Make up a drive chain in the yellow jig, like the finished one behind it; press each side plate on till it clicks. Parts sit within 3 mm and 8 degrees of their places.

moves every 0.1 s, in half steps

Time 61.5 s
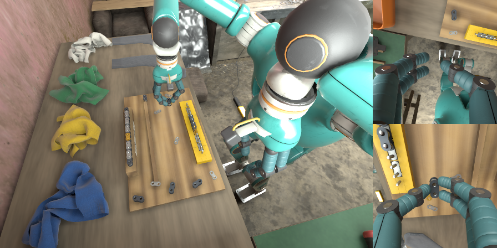C552 R487620369496600499403496477009t500486645i512512647m488512646e490554444 L530582294500600500463500593016t500517645i512484647m488484647e587549252

R607502467500502500500
R577508475
R547514484e501490478
R520510493
hold
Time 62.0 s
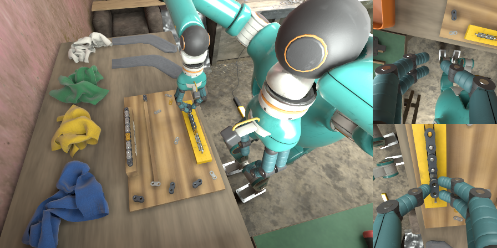C552 R502622364496600499403496478009t500486645i512512647m488512646e490550437 L530582294500600500463500593016t500517645i512484647m488484647e587549252

R500500500
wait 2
R500502500498498498500
R500504498
R500506498500498500500
R500508500
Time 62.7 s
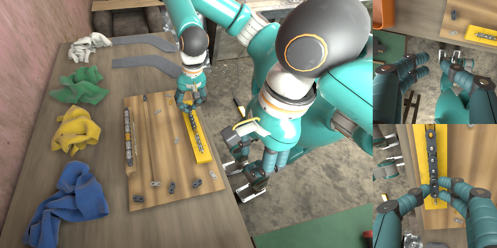C552 R503623364497600498403497477009t500486645i512512647m488512646e490551437 L530582294500600500463500593016t500517645i512484647m488484647e587549252

R500510500
R500510500
R500510500
R500510502
R500508500
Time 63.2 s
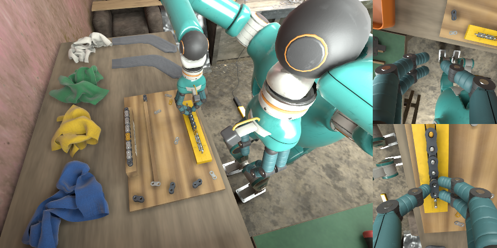C552 R503626364497600498403497477009t500486645i512512647m488512646e489552436 L530582294500600500463500593016t500517645i512484647m488484647e587549252

R500508500
R500508500
R500508500t500506498i500495498m500495499
R500506500t500502499i500498499m500498499
Rt500499500i500501500m500501500
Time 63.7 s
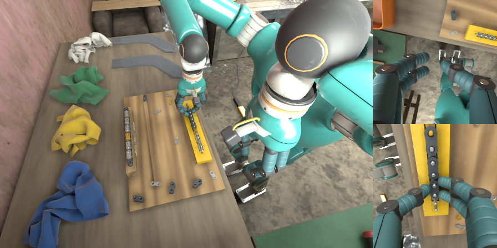C552 R503627364497600498403496477010t500486645i512512647m488513647e489553436 L530582294500600500463500593016t500517645i512484647m488484647e587549252

Rt500498500i500502500m500502500
Rt500497500i500503500m500503500
hold
Ri500503500m500502500
Rm500502500
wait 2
R496482502
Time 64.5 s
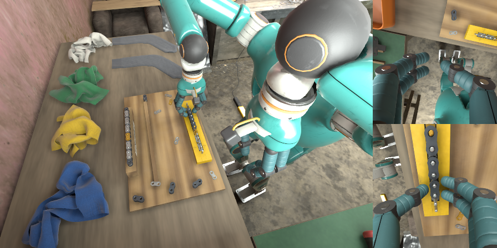C552 R503627364497600498403497477018t500482645i512517647m488517647e489553436 L530582294500600500463500593016t500517645i512484647m488484647e587549252

R488464507500502500500
R467464517500506500500
R439476531500508500500t500498500i500502500m500502500
R410488544500512500500e506508552
R390496553500516500500i500501500
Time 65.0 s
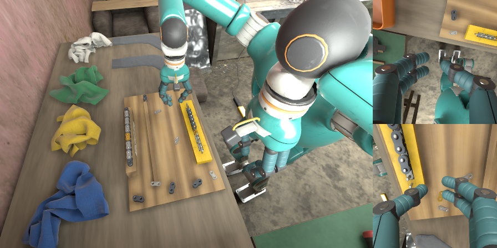C552 R487621372497600498401497484021t500480645i512518647m488518647e490553445 L530582294500600500463500593016t500517645i512484647m488484647e587549252

R382500557502518500500
R384502557502516500500
R400506548500514500500
R422510537500512502500
R453518522
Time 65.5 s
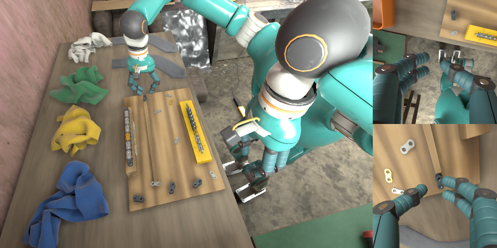C552 R460622385497600500400497498021t500480645i512519647m488519647e490559454 L530582294500600500463500593016t500517645i512484647m488484647e587549252

R478524511e498504500
R492518502500502500500
R498506500
hold
hold
R502512500
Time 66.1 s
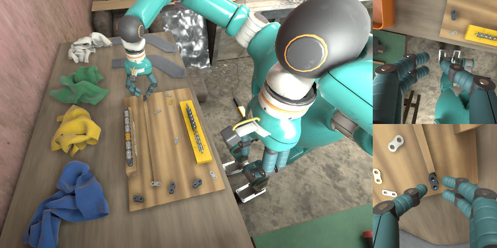C552 R459625385497600500400497499021t500480645i512519647m488519647e490559454 L530582294500600500463500593016t500517645i512484647m488484647e587549252

R502526500500498500500
R500528500
R500522500
R500514500
R500508500
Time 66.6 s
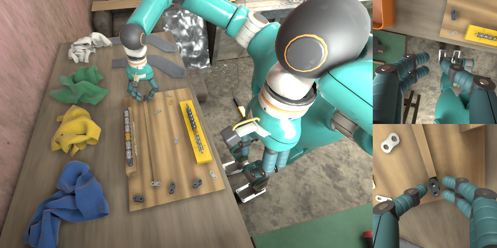C552 R459631385497600500400497498021t500480645i512519647m488519647e489562454 L530582294500600500463500593016t500517645i512484647m488484647e587549252

hold
hold
Rt500503500i500496500m500496500
Rt500504500i500495500m500495500
Rt500504500i500495500m500495500
Rt500504500i500495500m500495500
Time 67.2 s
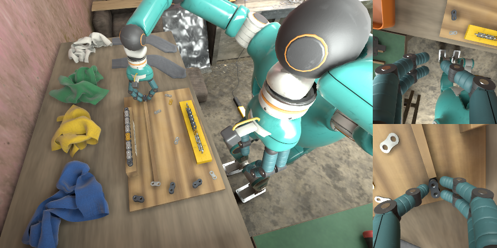C552 R459632385497600500400497498014t500483645i512515647m488515647e489562454 L530582294500600500463500593016t500517645i512484647m488484647e587549252

Rt500504500i500495500m500495500
Rt500502500i500495500m500494500
Ri500498499m500498499
Rt500505498i500497498m500497498
Rt500508496i500495497m500495497
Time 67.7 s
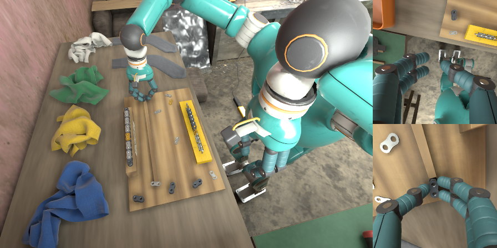C552 R459631385497600500400497498011t500484646i512512647m488513647e489562454 L530582294500600500463500593016t500517645i512484647m488484647e587549252

Rt500510496i500494497m500494497
Rm500493498
Rt500508497
hold
Rm500493497
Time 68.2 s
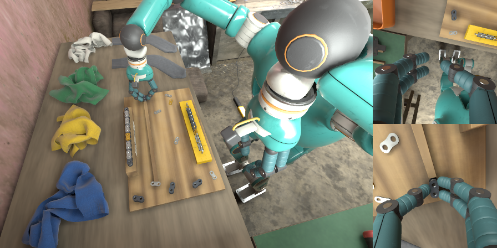C552 R459632385497600500400497498009t500486645i512512646m488512647e489562454 L530582294500600500463500593016t500517645i512484647m488484647e587549252

hold
R500498500
R502482500
R508462498
R530448491500496500500
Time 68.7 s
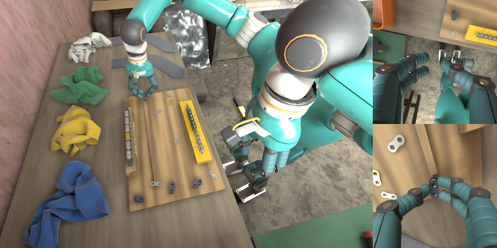C552 R460626385497600499400497498009t500486645i512512646m488512647e489561454 L530582294500600500463500593016t500517645i512484647m488484647e587549252

R555448482500492500500
R587466470500490502500e512470495
R611488463500486502500e507474486
R620498461502484500500e501480476
R616500461500486500500e501478466
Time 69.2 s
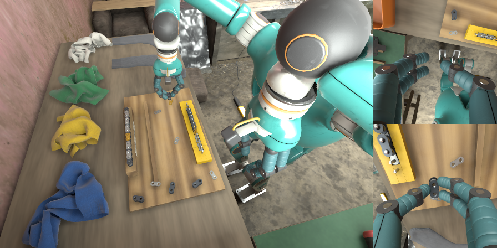C552 R487620376496600499401496485009t500486645i512512646m488512647e491554452 L530582294500600500463500593016t500517645i512484647m488484647e587549252

R599502468500488500500e501478466
R575502477500490498500
R541508486
R516514493
R504510498500500500500
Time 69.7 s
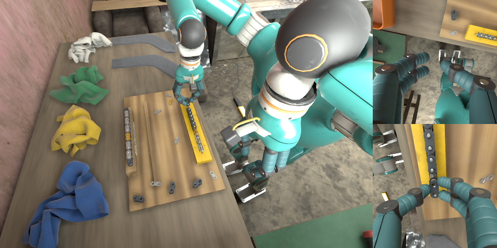C552 R501622371496600499402496480009t500486645i512512646m488512646e491551445 L530582294500600500463500593016t500517645i512484647m488484647e587549252

hold
hold
hold
R500502500500498498500
R500504500500496498500
R498508500
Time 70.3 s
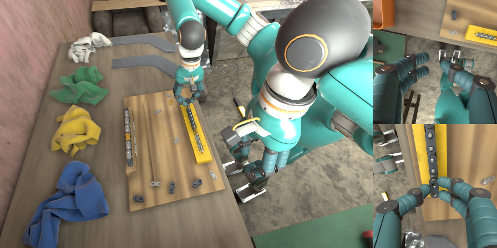C552 R501622371497600499402496479009t500486645i512512646m488512646e491551445 L530582294500600500463500593016t500517645i512484647m488484647e587549252

R498510500500498500500
R500510500
R502508500
R500508500
R500510500
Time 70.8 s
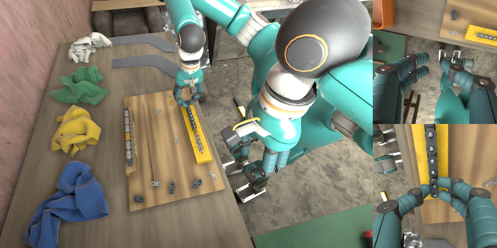C552 R501625371497600499403497478009t500486645i512512646m488512646e490553444 L530582294500600500463500593016t500517645i512484647m488484647e587549252

R500510500
R500508500
R500508500
R500508500t500506498i500496499m500495498
Rt500502499i500498499m500498499
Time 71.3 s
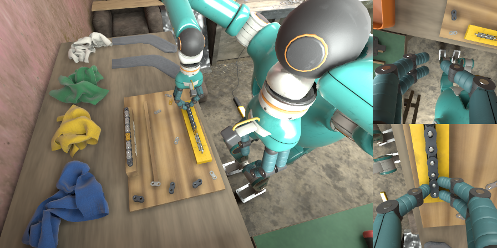C552 R501627371497600499403497478009t500485645i512512646m488512647e490554444 L530582294500600500463500593016t500517645i512484647m488484647e587549252

R500502500t500499500i500501500m500501500
Rt500498500i500502500m500502500
Rt500497500i500503500m500503500
hold
Rt500499500i500502500m500502500
Ri500502500m500502500
Ri500502500
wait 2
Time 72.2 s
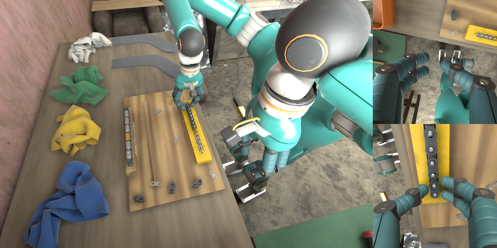C552 R501628371497600499403497478017t500482645i512516646m488517647e490554444 L530582294500600500463500593016t500517645i512484647m488484647e587549252

R500482500 L490512502500498500500
R500462502 L476526507500494500500
R502434502e516472509 L457546514498488498500
R504412506 L437566519498484498500t500503500i500498500m500498500
R513400525e519480531 L425584521498482500500
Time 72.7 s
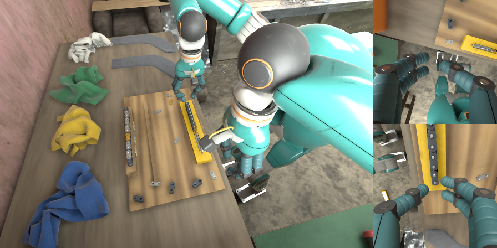C552 R501617372496600499403496478018t500482645i512517646m488517647e493549446 L523589296501600499457501590016t500517645i512484647m488484647e579550254

R522400551e516496547 L425594521498480500500t500502500i500498500e437516521
R534400581502500498500e525500569 L441598519498484500500e447520516
R542402602502500496500e538500582 L460596512498490500500i500499500m500499500
R549408610e542506586 L482586505
R549422610502500496500e542512580 L494572502500498502500
